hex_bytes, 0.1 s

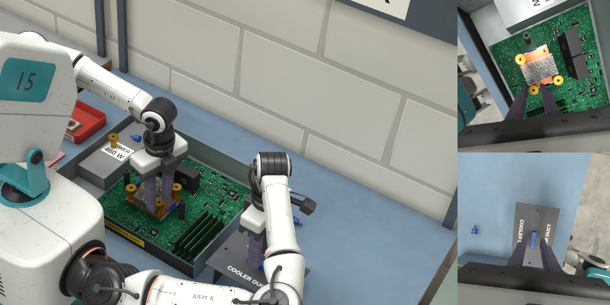R 148 1184 1007, 0 100 0, -56 0 -83, 35. L -80 1210 1181, 0 100 0, 74 0 68, 34. Base. Camera 1265, 5 66 75, 100 -7 0

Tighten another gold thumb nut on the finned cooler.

800800800800800800BAF800800800800800800BBA800800800
